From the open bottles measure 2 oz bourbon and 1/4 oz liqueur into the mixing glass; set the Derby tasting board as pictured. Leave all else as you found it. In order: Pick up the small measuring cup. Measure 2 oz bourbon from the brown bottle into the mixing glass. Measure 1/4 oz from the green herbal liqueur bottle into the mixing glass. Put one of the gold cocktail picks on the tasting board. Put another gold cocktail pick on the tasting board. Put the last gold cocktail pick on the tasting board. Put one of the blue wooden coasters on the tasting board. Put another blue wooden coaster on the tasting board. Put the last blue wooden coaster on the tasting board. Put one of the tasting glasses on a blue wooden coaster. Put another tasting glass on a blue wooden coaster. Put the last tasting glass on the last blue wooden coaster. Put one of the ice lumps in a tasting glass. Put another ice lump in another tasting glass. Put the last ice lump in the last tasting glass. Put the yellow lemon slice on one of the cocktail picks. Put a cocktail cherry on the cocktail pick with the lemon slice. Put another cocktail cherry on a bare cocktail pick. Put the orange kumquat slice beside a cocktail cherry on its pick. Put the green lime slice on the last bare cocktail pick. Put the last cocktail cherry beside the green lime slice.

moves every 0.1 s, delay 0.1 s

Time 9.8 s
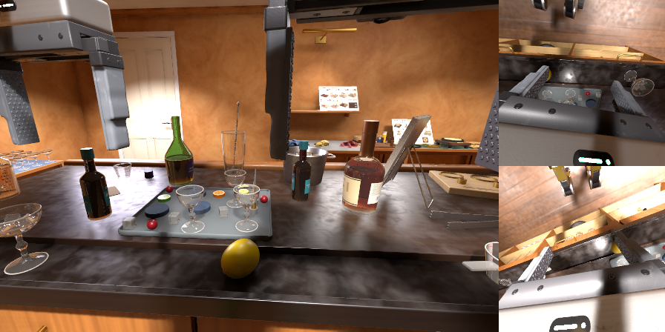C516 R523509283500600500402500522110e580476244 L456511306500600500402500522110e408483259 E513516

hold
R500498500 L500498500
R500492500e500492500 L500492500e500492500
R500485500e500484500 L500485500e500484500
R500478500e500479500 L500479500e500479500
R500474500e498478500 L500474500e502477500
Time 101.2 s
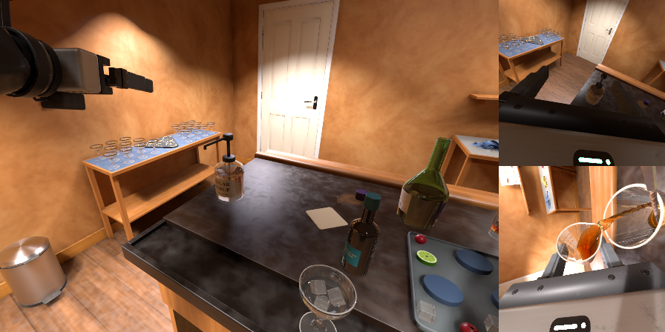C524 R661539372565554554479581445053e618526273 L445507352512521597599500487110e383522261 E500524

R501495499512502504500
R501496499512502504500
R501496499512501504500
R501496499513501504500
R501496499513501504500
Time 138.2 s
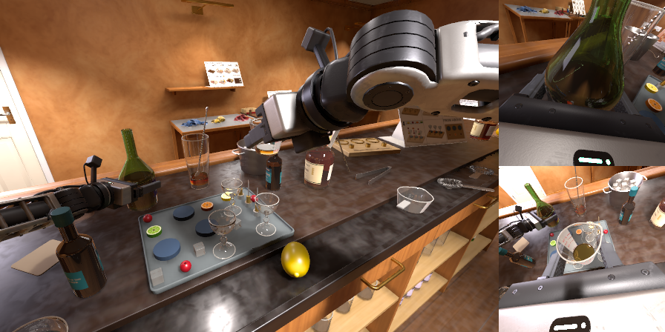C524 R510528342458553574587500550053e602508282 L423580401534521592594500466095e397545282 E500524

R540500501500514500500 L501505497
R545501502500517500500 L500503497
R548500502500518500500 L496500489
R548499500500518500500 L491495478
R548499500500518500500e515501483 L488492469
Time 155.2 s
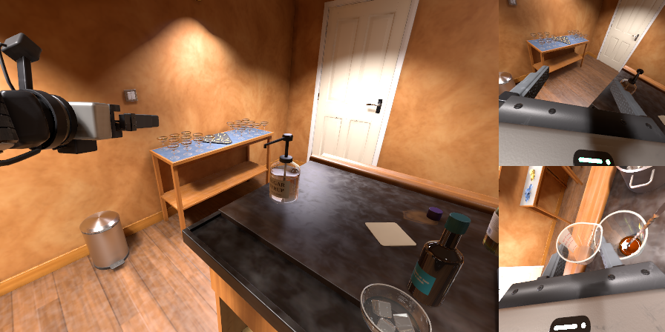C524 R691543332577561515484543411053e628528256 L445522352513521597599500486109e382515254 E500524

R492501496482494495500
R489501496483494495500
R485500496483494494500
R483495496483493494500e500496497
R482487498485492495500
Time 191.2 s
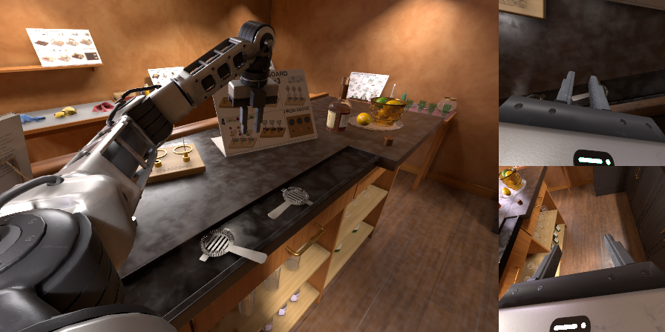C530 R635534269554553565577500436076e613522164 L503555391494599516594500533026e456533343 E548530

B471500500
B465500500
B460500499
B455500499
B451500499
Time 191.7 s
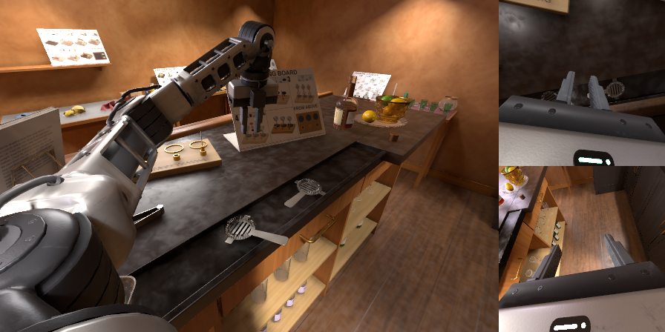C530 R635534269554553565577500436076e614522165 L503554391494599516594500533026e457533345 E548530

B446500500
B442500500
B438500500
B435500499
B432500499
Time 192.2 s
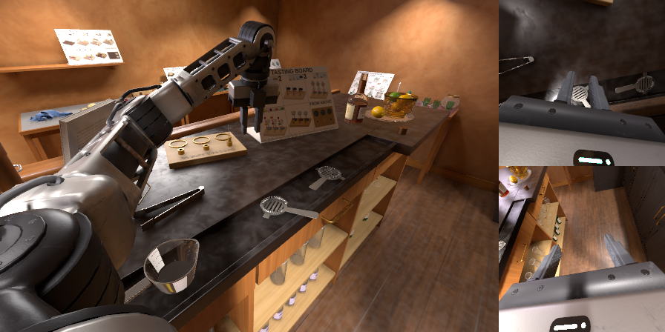C530 R635534269554553565577500436076e615522165 L503554391494599516594500533026e458533345 E548530

B430500499
B428500500
B426500500
B425500499
B425500499
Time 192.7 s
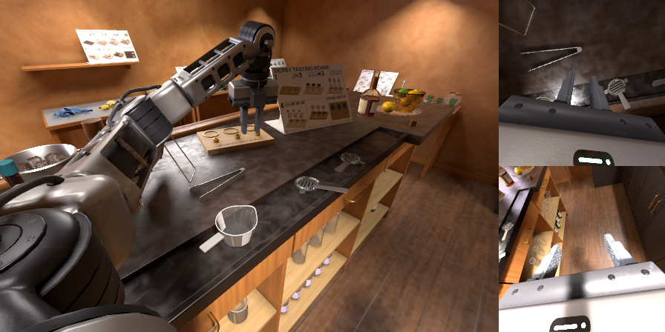C530 R635534269554553565577500436076e615522166 L503554391494599516594500533026e458533346 E548530

B425500499
B425500500
B426500500
B428500499
B430500499
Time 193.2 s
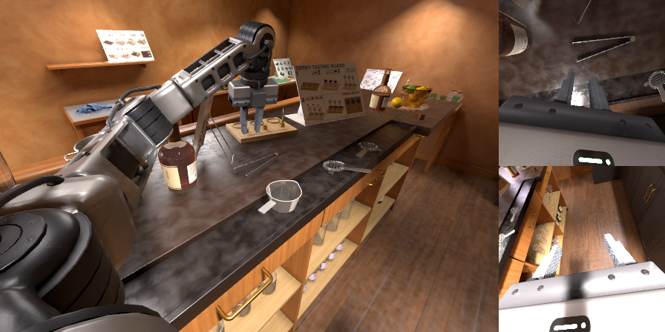C530 R635534269554553565577500436076e615522166 L503554391494598516594500533026e458533346 E548530

B433500499
B436500500
B439500500
B443500500
B447500499
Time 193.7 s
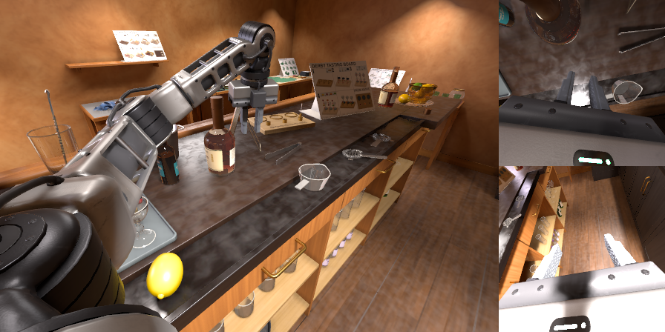C530 R635534269554553565577500436076e615522165 L503554391494598516594500533026e458533345 E548530

B452500499
B457500500
B462500500
B467500500
B472500499
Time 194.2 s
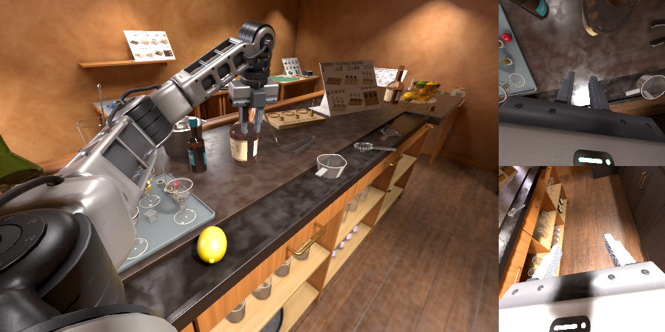C530 R635534269554553565577500436076e614522164 L503554391494598516594500533026e457533344 E548530

B478500500
B485500500
B491500500
hold
hold
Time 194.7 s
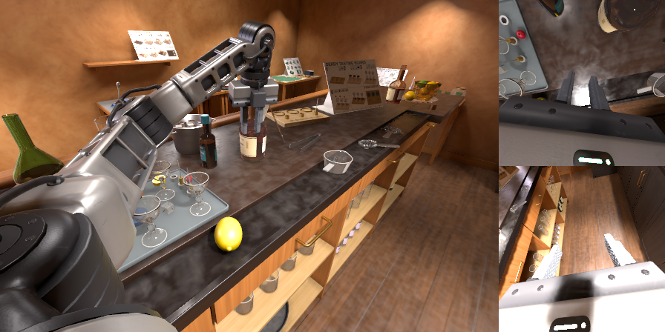C530 R635534269554553565577500436076e612522163 L503554391494598516594500533026e456533343 E548530

hold
hold
hold
L487500493500498500504
L473500487500495500500e468499492
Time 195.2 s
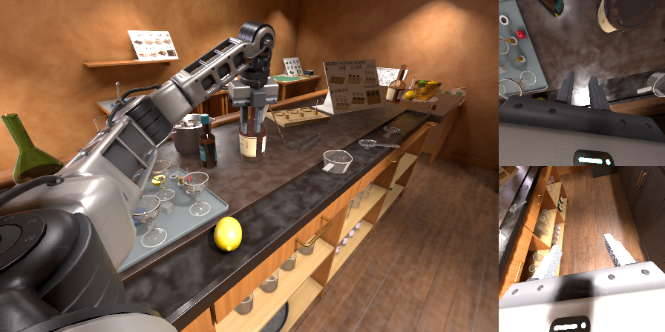C530 R635534269554553565577500436076e612522163 L503554391494598516594500533029e455533343 E548530

L459500481500493500500e455497487
L453499478500492500500e452498483
L451500476500492500500e453498479
L451500476499492500500e455498475
L451505476499492500500
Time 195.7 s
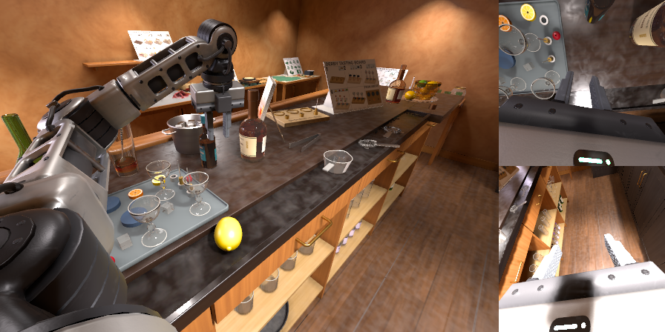C530 R635534269554553565577500436076e612522163 L480554380492598516589500546030e434532336 E548530

L454513478499492500500
L466529484499494500500
L481542491
L493544496
L498536499500499500500
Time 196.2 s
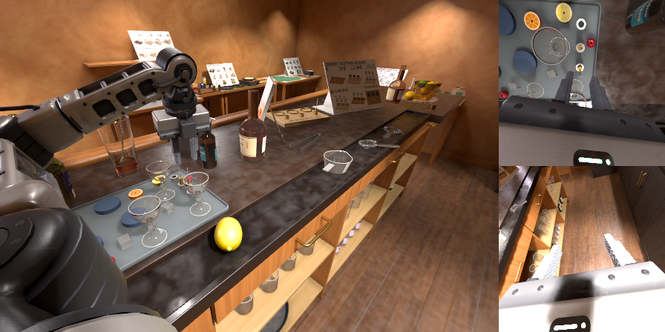C530 R635534269554553565577500436076e612522163 L463568371491599515584500554030e415535322 E548530

L500521500
L500507500500500500500
hold
hold
L500508500e499503500
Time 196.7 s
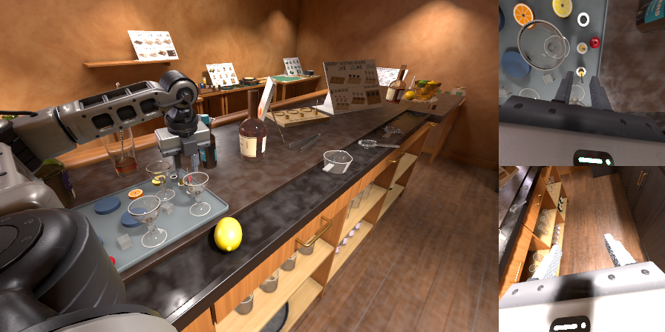C530 R635534269554553565577500436076e612522163 L463576371491598515584500555030e412536319 E548530

L501516500e498503499
L500519501e498502499
L500518501e498500499
L500517500e498500499
L500515499e498500499
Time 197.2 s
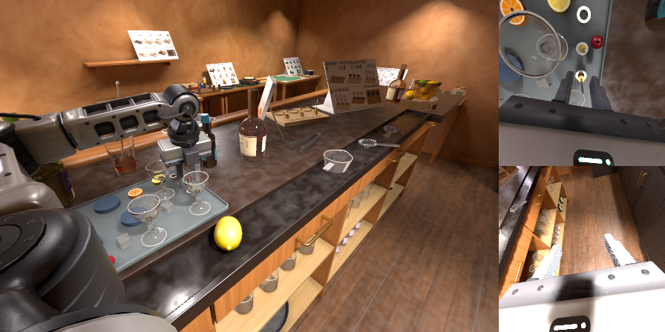C530 R635533269554553565577500436076e612522163 L463583371491598515584500555030e412536319 E548530

L500509500
hold
hold
L501499500500500500479
hold
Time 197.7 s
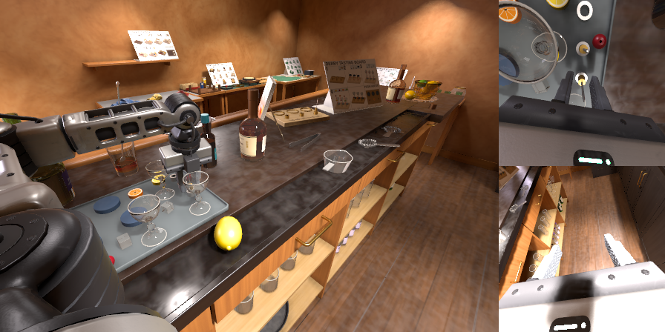C530 R635534269554553565577500436076e612522163 L463587371491598515584500555028e412536318 E548530

L500500500
hold
hold
hold
L500491500
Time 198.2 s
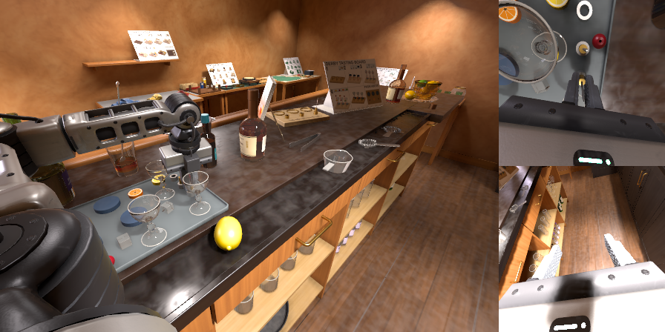C530 R635534269554553565577500436076e612522163 L463587371491598515584500555011e412536318 E548530

L500480500
L500468500
L501460499
L503454497500501500500
L506454494500502500500
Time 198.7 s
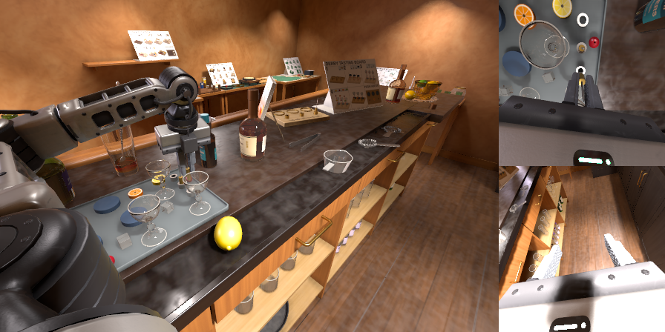C530 R635534269554553565577500436076e612522163 L463572371491598515584500554011e413535319 E548530

L506467493500502501500
L505483494500502501500
L504491496
L504492496500501500500
L504492496
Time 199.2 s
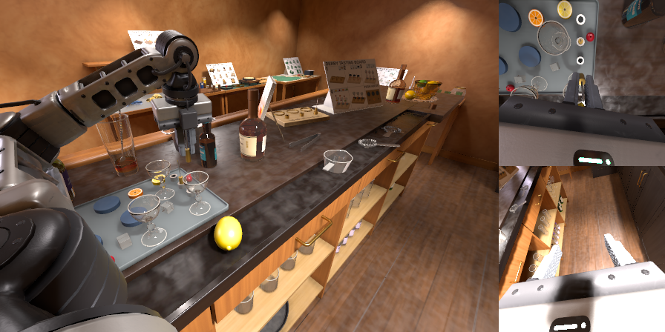C530 R635534269554553565577500436076e612522163 L466559368491598515586500552011e416535323 E548530

L503492496500501500500e502496501
Re499498499 L503492496499501500500e500492500
Re499499499 L504492496499501500500e500490500
L504493496500501500500e501492499
L504492496e502495500
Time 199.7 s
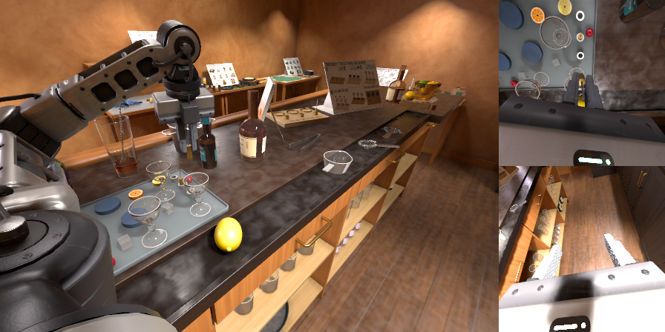C530 R635534269554553565577500436076e612522163 L468555366491598515587500550011e417533324 E548530

Re499500500 L504490495500501500500e501490499
L506489494500502500500e502487499
L508486492500503500500e503485500
L509484492500503500500e504485501
L506490495e502490500
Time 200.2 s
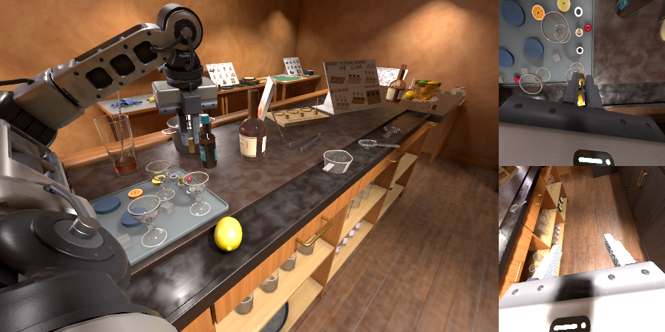C530 R635534269554553565577500436076e612522163 L471549363491598516588500547011e418528324 E548530

Le500495499
hold
hold
hold
Le498491496
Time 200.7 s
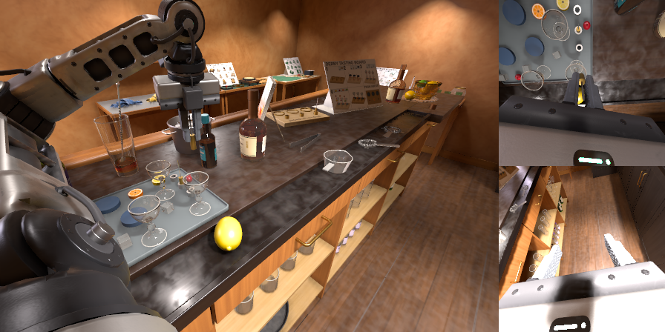C530 R635534269554553565577500436076e612522163 L472548362492598515588500547011e418524324 E548530

Le495479490
Le494470485
Le496469484
Le498470484
Le501471485
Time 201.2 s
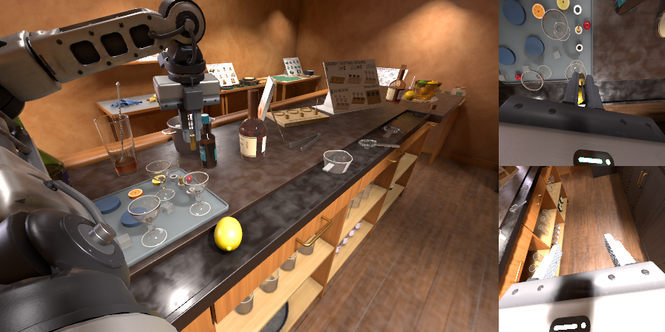C530 R635534269554553565577500436076e612522163 L472548362491598516588500547011e416514319 E548530

Le501478488
hold
hold
L500500500
B502500500
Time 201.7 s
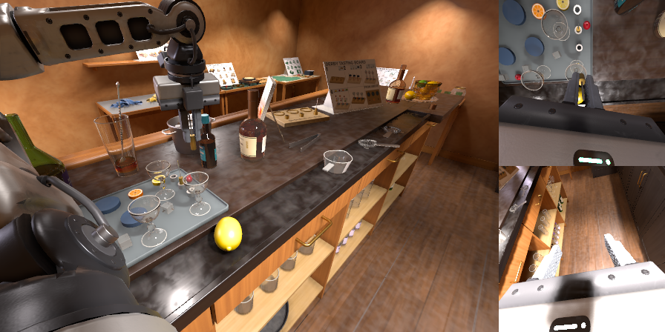C530 R635534269554553565577500436076e612522163 L472548362492598515588500547011e417505314 E548530

B506500500
B512500500
B519500500
B525500500
B531500500
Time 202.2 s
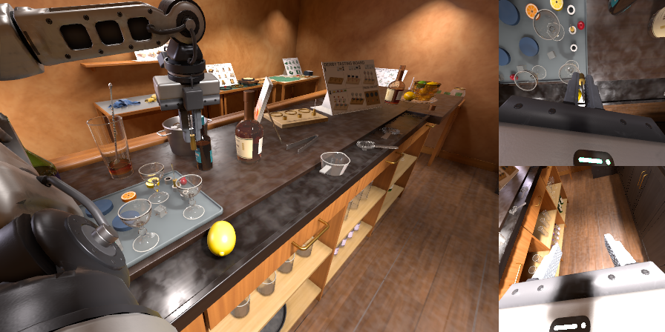C530 R635534269554553565577500436076e611522162 L472548362492598516588500547011e416505313 E548530

B536500500
B542500500
B547500500
B551500500
B555500500
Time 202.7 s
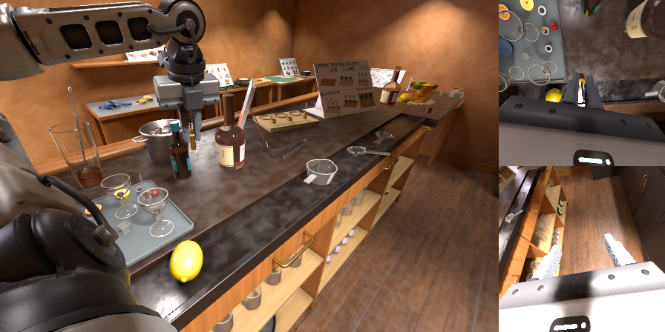C530 R635534269554553565577500436076e610522161 L472548362492598516588500547011e415505312 E548530

B560500500
B564500500
B567500499
B569500499
B571500500
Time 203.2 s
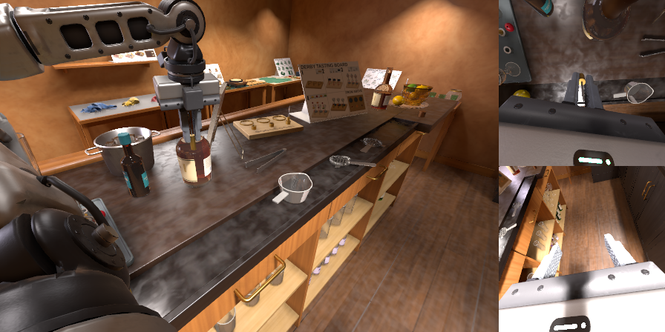C530 R635534269554553565577500436076e609522161 L472548362492598515588500547011e414505311 E548530

B573500500
B574500500
B575500500
B575500500
B574500500
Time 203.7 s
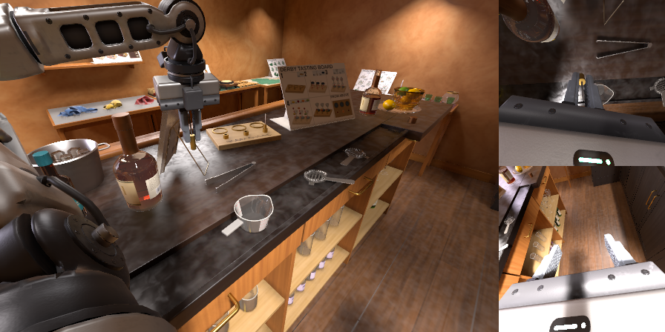C530 R635534269554553565577500436076e609522160 L472548362492598515588500547011e414505311 E548530

B573500500
B572500500
B570500500
B568500500
B565500499
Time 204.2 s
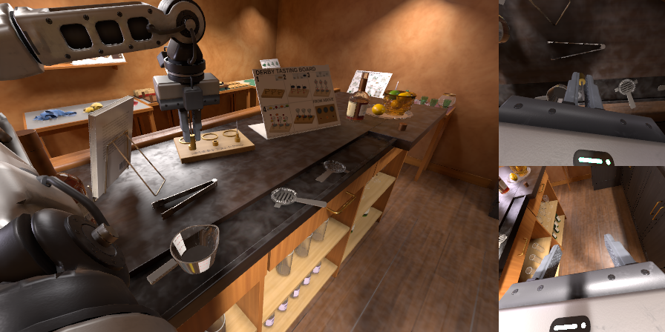C530 R635534269554553565577500436076e609522160 L472548362492598515588500547011e414505311 E548530

B561500499
B557500500
B553500500
B549500500
B544500500
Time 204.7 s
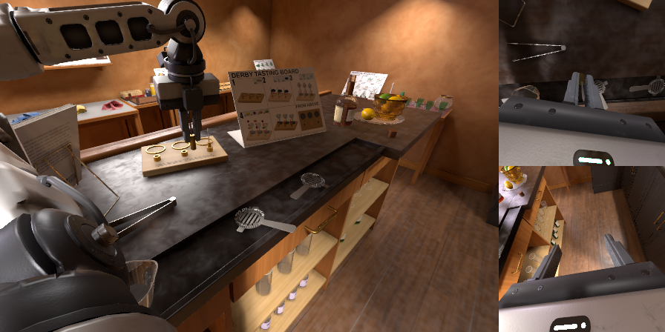C530 R635534269554553565577500436076e610522161 L472548362492598515588500547011e415505312 E548530

B539500500
B533500500
B527500500
B521500500
B515500500
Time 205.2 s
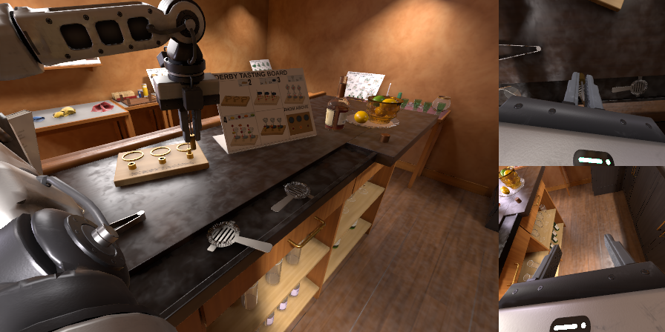C530 R635534269554553565577500436076e611522162 L472548362492598515588500547011e416505313 E548530

B509500500
hold
hold
L491505508500501500500
L482511519500503500500
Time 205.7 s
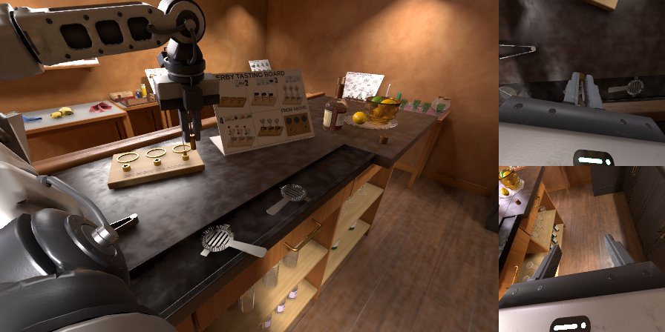C530 R635534269554553565577500436076e612522163 L471548362492598516589500547011e417505314 E548530

L474516528500505500500
L468519533500506500500
L465520535500506500500
L465521535500506500500
L465521535501506500500
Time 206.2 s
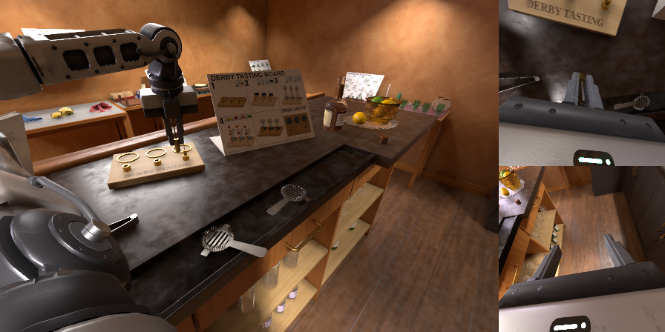C530 R635534269554553565577500436076e612522163 L456557378494599516592500538011e414511314 E548530

L466521536501505500500
L466520536501505500500
L466520536500506500500
L465520536501506501500
L467521534501506501500
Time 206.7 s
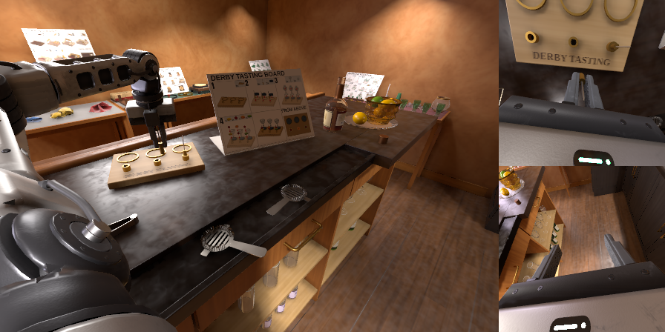C530 R635534269554553565577500436076e612522163 L437568397496599516596499528011e415518319 E548530

L475521525
L485520515500502500500
L494511508
hold
hold
